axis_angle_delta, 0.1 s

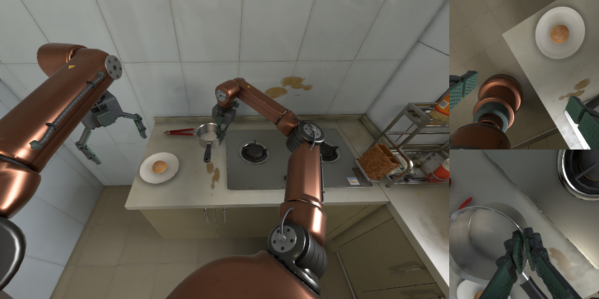R 610 -526 133, 13 4 -99, -96 -26 -13, 6. L 637 -111 352, 0 0 -100, 0 -100 0, 138. Camera 133 -58 780, 46 -48 -75, -72 -69 0

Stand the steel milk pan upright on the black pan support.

right position: -5.7 -4.2 0.3; rotation: 0.78 0.60 -0.19 0.4; gripper: 0.0
left position: 0.0 0.0 0.0; rotation: 0.15 -0.99 -0.08 0.1
